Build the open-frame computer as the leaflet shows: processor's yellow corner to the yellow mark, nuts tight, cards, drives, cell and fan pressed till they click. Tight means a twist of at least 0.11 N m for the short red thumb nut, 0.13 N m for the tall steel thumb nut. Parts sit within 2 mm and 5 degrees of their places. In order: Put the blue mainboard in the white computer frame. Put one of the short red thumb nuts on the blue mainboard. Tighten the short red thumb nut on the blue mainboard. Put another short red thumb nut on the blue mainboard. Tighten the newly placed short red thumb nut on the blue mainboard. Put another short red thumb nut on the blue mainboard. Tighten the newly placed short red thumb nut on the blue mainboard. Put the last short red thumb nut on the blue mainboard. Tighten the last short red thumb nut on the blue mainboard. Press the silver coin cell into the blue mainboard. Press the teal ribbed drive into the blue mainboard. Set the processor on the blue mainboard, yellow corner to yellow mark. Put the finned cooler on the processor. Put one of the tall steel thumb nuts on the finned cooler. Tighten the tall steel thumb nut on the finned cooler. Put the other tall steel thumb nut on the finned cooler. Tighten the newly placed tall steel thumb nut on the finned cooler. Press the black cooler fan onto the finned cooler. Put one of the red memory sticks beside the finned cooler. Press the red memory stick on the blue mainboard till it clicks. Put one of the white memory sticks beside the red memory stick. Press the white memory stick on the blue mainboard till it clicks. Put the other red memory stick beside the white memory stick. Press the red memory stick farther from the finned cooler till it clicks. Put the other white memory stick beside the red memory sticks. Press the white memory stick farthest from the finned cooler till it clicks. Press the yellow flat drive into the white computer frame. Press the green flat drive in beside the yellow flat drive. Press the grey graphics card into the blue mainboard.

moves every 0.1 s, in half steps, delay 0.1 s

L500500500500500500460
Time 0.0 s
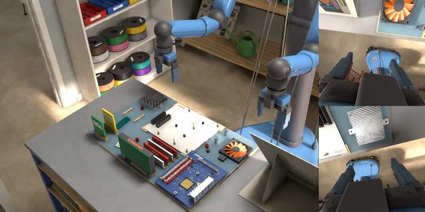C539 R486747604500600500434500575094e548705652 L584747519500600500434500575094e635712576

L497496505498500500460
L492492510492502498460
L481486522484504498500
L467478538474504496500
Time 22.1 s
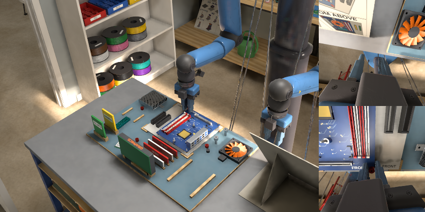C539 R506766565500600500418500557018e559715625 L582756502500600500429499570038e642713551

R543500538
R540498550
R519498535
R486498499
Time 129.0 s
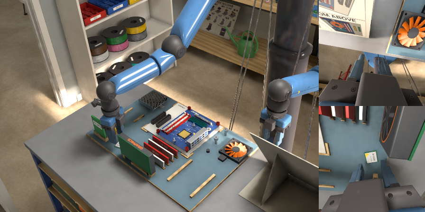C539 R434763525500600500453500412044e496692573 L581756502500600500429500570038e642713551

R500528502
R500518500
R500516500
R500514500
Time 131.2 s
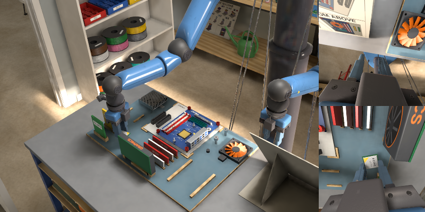C539 R442757526499600500450499414032e502697576 L581756502500600500429500570038e642713551

R619490510500514498500
R622496513500516498500
R622500513500516498500
R623504511500516498500
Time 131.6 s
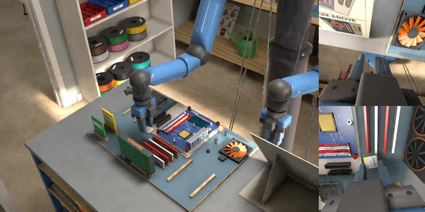C539 R468755528499600499440499420032e520709584 L581756502500600500429500570038e642713551

R621508511500516498500
R612516511500514498500
R598526510500512498500
R564532506500508500500
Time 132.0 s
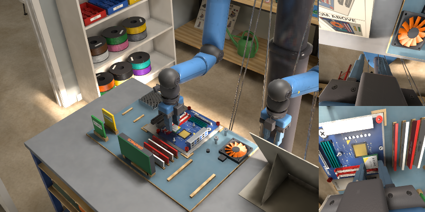C539 R493757530499600500431499427032e535714595 L581756502500600500429500570038e642713551

R530532503500504500500
R510522500
hold
hold
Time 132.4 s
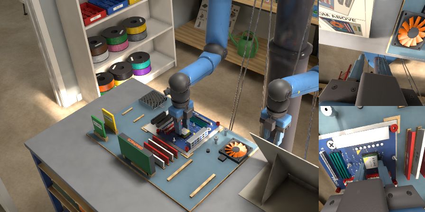C539 R499763531499600500429499429032e539716599 L581756502500600500429500570038e642713551

hold
R500504498494502499500
R498510498490502500500
R498510500492500500500
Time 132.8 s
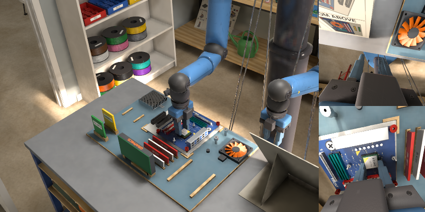C539 R499764531500600497429498430032e540716600 L581756502500600500429500570038e642713551

R500506500
R503502503
hold
R502500502503500497500
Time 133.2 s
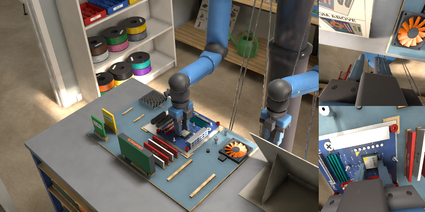C539 R499765531499600495429496430032e541716602 L581756502500600500429500570038e642713551

R500500500506500493500
R500500502505500495500
R497502503
R497500503503500503500
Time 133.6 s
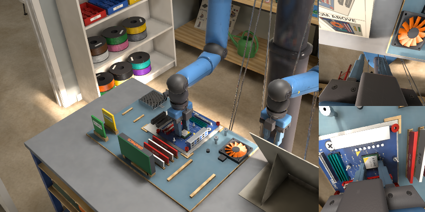C539 R499765531503600497429500430032e539716600 L581756502500600500429500570038e642713551

R498500502506500508500
R498500498
R497500495
R498500498
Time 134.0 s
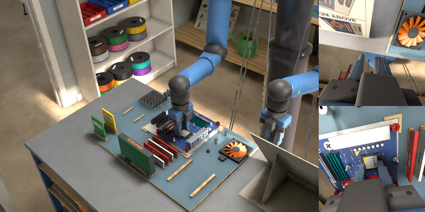C539 R499765531499600500429500430032e539716599 L581756502500600500429500570038e642713551

R500500500
hold
hold
R500500500500500500510
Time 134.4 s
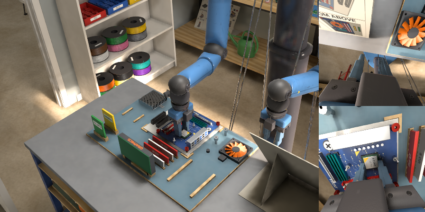C539 R499765531500600500429500430032e539716599 L581756502500600500429500570038e642713551

R500500500500500500507
hold
hold
hold
hold
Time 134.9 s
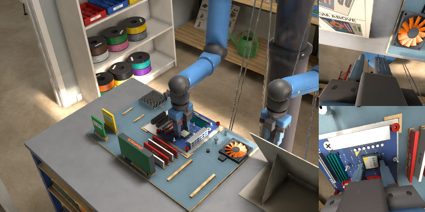C539 R499765531500600500429500430039e539716599 L581756502500600500429500570038e642713551

R502494500
R502484500
R500482500
hold
R500498500
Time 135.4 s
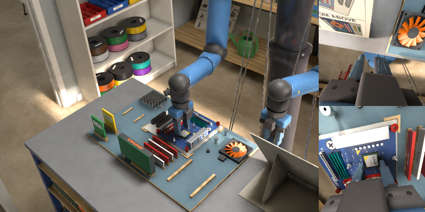C539 R499763531499600500429500430039e539716599 L581756502500600500429500570038e642713551

hold
hold
R495496511500508500500
R488492524500518500500
R476488544500534500500
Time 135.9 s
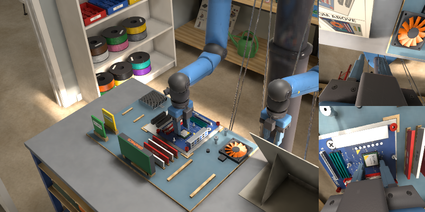C539 R499762532500600500427500431039e539716599 L581756502500600500429500570038e642713551

R466484562500548500540
R460482577500558500540
R457480583500562500540
R455484584500566500540
